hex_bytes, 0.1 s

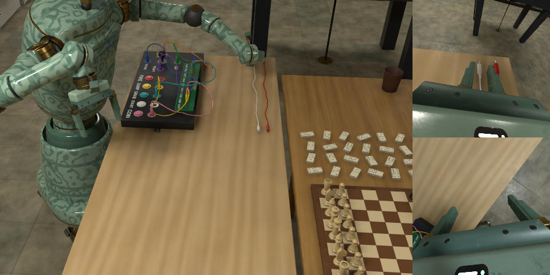R -300 847 1175, 24 94 -24, -72 1 -69, 110. L 217 1041 1965, 19 50 84, 98 -1 -22, 27. Base. Camera 1840, 0 60 80, 100 -1 0

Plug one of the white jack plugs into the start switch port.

8008008008008008000007FD7FC81E800800800D36800800800
